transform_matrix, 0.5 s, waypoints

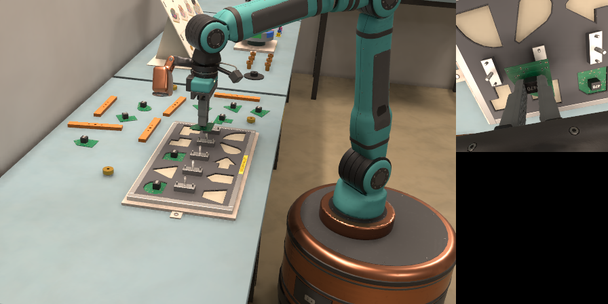R 583 369 83, 0 0 -100, 11 99 0, 15. Camera 462 1683 647, 4 -90 -44, -100 -7 6
matrix: -0.994 0.106 -0.001 0.583 0.106 0.994 0.003 0.369 0.002 0.003 -1.000 0.083; gripper: 0.015

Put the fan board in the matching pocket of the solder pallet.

matrix: -0.995 0.100 -0.001 0.501 0.100 0.995 0.001 0.316 0.001 0.001 -1.000 0.065; gripper: 0.000
